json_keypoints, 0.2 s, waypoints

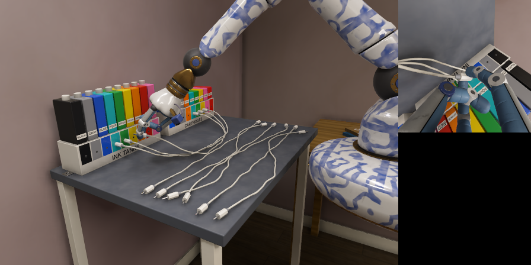R 637 264 97, 52 37 -77, 64 43 64, 19, tips 0 28 102, 13 3 148, -11 3 148. Base. Camera 36 803 352, 57 -76 -31, -81 -59 -4
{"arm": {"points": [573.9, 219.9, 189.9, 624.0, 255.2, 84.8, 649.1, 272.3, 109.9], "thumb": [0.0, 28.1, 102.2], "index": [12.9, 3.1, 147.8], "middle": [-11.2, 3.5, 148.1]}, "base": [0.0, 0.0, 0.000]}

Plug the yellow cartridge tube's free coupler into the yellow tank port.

{"arm": {"points": [586.7, 212.2, 190.9, 645.3, 239.0, 89.0, 662.6, 247.0, 104.0], "thumb": [0.0, 28.3, 102.0], "index": [0.2, 0.6, 142.2], "middle": [0.9, 2.5, 143.0]}}
